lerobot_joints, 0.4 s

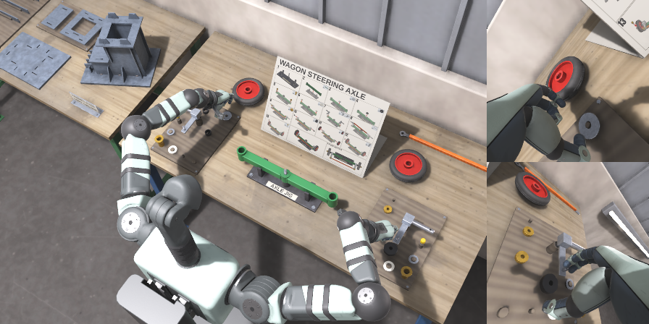R joints 143 62 41 122 75 19 -4, 461 -376 110, 1 0 -100, 83 -56 0, 56, tips 12 5 104, 19 73 105, 5 74 105, -9 34 56. L joints 112 40 44 69 33 -6 -53, 657 344 47, 0 -1 -100, -100 0 0, 32, tips 13 -9 91, 13 -70 92, 5 -36 62, -8 -34 55. Torso joints 706. Base. Camera -228 -553 1743, 37 36 -86, 55 -83 -11
{"right_j1.pos": 142.9, "right_j2.pos": 62.3, "right_j3.pos": 41.1, "right_j4.pos": 121.8, "right_j5.pos": 75.3, "right_j6.pos": 18.6, "right_j7.pos": -4.2, "right_grip.pos": 70, "right_thumb_x.pos": 12.3, "right_thumb_y.pos": 4.8, "right_thumb_z.pos": 104.2, "right_index_x.pos": 19.5, "right_index_y.pos": 73.3, "right_index_z.pos": 105.5, "right_middle_x.pos": 5.2, "right_middle_y.pos": 73.6, "right_middle_z.pos": 105.0, "right_ring_x.pos": -8.7, "right_ring_y.pos": 33.7, "right_ring_z.pos": 55.6, "left_j1.pos": 111.6, "left_j2.pos": 40.0, "left_j3.pos": 44.2, "left_j4.pos": 68.5, "left_j5.pos": 33.2, "left_j6.pos": -6.4, "left_j7.pos": -52.7, "left_grip.pos": 40, "left_thumb_x.pos": 13.0, "left_thumb_y.pos": -8.6, "left_thumb_z.pos": 91.2, "left_index_x.pos": 12.8, "left_index_y.pos": -70.0, "left_index_z.pos": 92.0, "left_middle_x.pos": 5.0, "left_middle_y.pos": -36.2, "left_middle_z.pos": 62.5, "left_ring_x.pos": -8.4, "left_ring_y.pos": -34.0, "left_ring_z.pos": 55.5, "t1.pos": 706.3, "forward.pos": 0.0, "left.pos": 0.0, "turn_left.pos": 0.0}

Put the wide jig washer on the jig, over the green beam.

{"right_j1.pos": 144.9, "right_j2.pos": 46.3, "right_j3.pos": 29.6, "right_j4.pos": 117.5, "right_j5.pos": 72.7, "right_j6.pos": 11.5, "right_j7.pos": 18.8, "right_grip.pos": 70, "right_thumb_x.pos": 12.5, "right_thumb_y.pos": 4.8, "right_thumb_z.pos": 104.2, "right_index_x.pos": 19.5, "right_index_y.pos": 73.5, "right_index_z.pos": 105.5, "right_middle_x.pos": 5.3, "right_middle_y.pos": 73.3, "right_middle_z.pos": 105.0, "right_ring_x.pos": -8.7, "right_ring_y.pos": 33.7, "right_ring_z.pos": 54.9, "left_j1.pos": 111.7, "left_j2.pos": 40.0, "left_j3.pos": 44.2, "left_j4.pos": 68.6, "left_j5.pos": 33.3, "left_j6.pos": -6.4, "left_j7.pos": -52.7, "left_grip.pos": 39, "left_thumb_x.pos": 13.0, "left_thumb_y.pos": -8.4, "left_thumb_z.pos": 91.2, "left_index_x.pos": 13.1, "left_index_y.pos": -69.2, "left_index_z.pos": 91.4, "left_middle_x.pos": 5.1, "left_middle_y.pos": -36.2, "left_middle_z.pos": 62.6, "left_ring_x.pos": -8.4, "left_ring_y.pos": -34.1, "left_ring_z.pos": 55.8, "t1.pos": 705.6, "forward.pos": -0.1, "left.pos": 0.0, "turn_left.pos": 0.0}
